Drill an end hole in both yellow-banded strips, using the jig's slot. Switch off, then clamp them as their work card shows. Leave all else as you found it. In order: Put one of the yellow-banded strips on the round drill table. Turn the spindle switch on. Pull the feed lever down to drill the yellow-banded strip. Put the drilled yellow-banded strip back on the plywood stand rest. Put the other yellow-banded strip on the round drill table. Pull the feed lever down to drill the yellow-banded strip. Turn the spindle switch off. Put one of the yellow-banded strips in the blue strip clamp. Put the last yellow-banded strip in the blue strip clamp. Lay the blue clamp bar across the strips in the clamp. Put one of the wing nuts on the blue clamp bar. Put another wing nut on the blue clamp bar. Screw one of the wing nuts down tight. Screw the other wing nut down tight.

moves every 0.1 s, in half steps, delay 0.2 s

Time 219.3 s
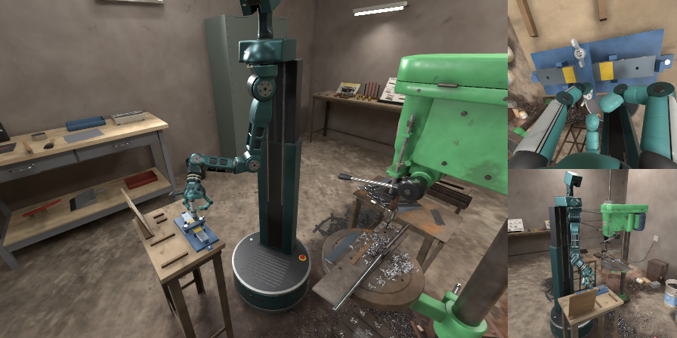C529 R429667450500598478502522598015t500491656i517510613m483510613e493624497

R501502513t500523486
R500500500t500524485
R497494489t500525484
R495464488t500524484
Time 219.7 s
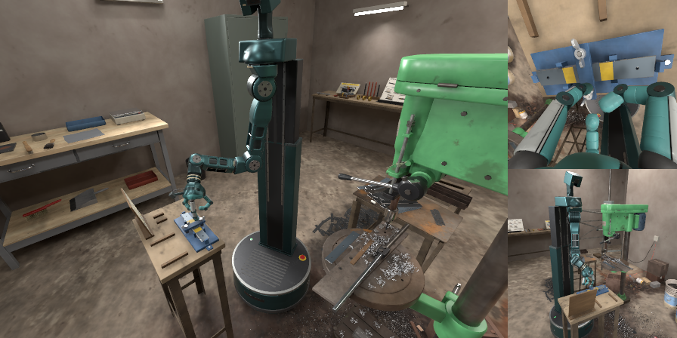C529 R429667449500598478502522598013t500495655i517510613m483510613e492624497

R492432490t500521485
R486414484t500513490
R480416474t500491507
R481436472t500487510
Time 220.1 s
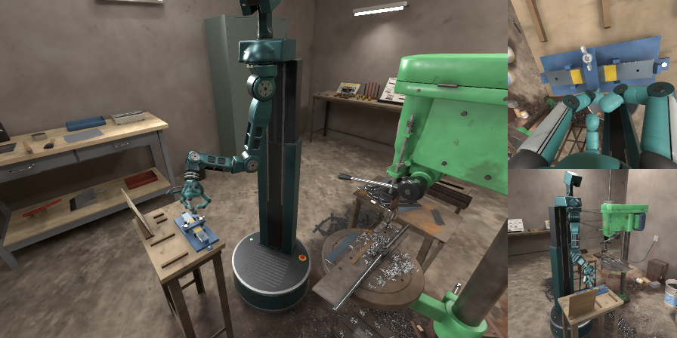C529 R427655446500598479502521598022t500519639i517510613m483510613e487623495

R485458479t500486510
R492480490t500490506
R498492499
Rt500496502
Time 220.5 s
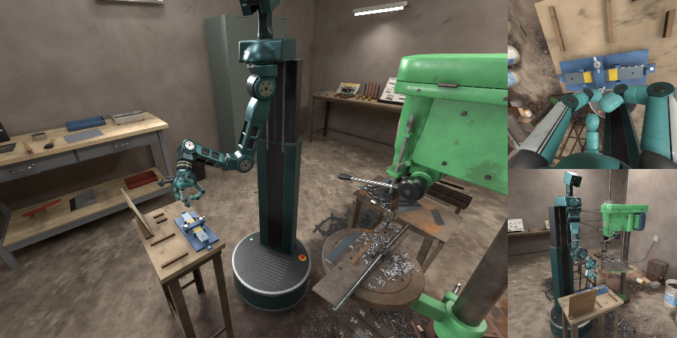C529 R424645442500598479502521598013t500505649i517510613m483510613e480621492

R499500502
hold
hold
Rt500499501
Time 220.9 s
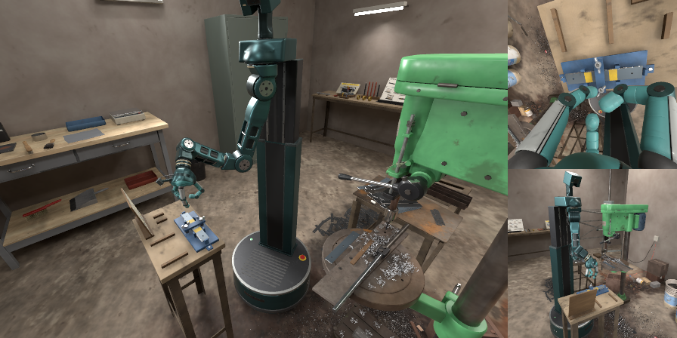C529 R424645442500598479502521598010t500500652i517510613m483510613e480621492

Rt500488505i503502511m497502511
Rt500461509i518510532m482510532
Rt500436505i541524539m459524539
Rt500431495i550529527m450529527
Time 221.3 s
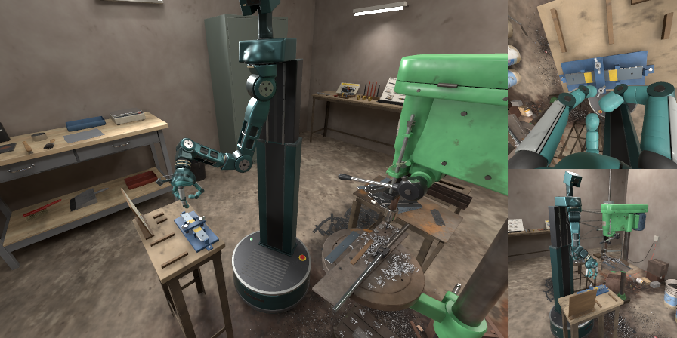C529 R424645442500598479502521598016t500493655i518510619m482511619e480621492

Rt500453492i536521510m464521510
Rt500476493i521512500m479512500
Ri508505499m492505499
Rm496502499
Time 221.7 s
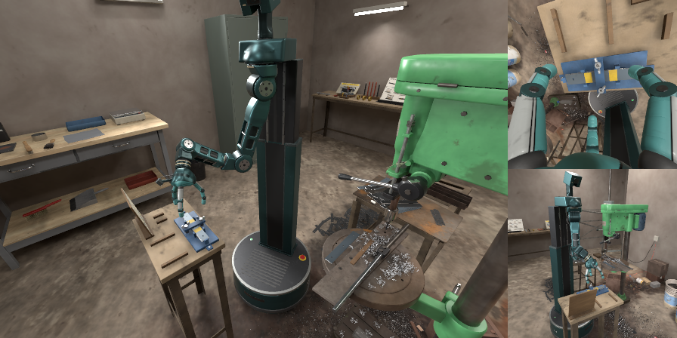C529 R424645442500598479502521598144t500418654i569540653m431540653e480621492

hold
hold
hold
hold
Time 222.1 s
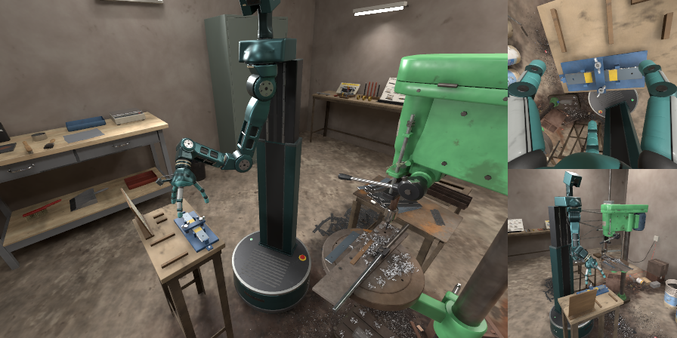C529 R424645442500598479502521598148t500415653i573542653m427542653e480621492

hold
hold
hold
hold
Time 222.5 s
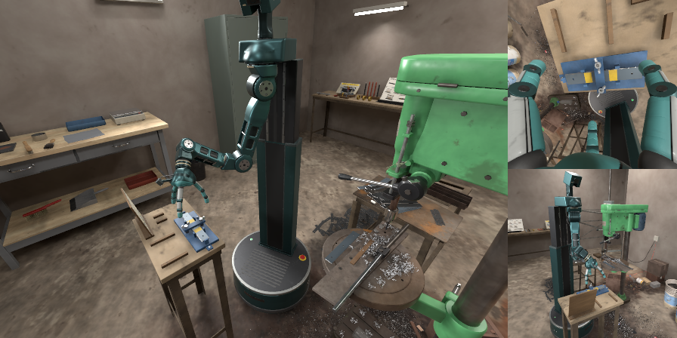C529 R424645442500598479502521598148t500415653i573542653m427542653e480621492

hold
hold
hold
hold
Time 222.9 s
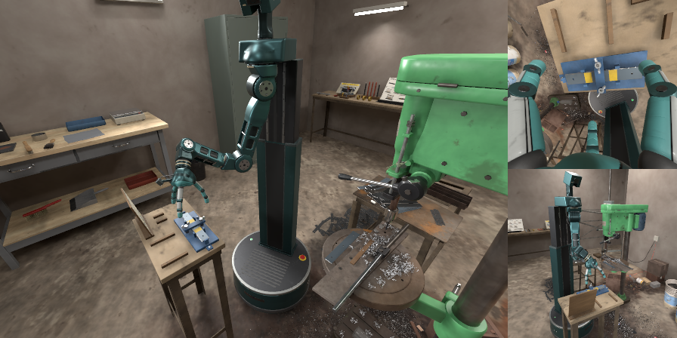C529 R424645442500598479502521598148t500415653i573542653m427542653e480621492

done
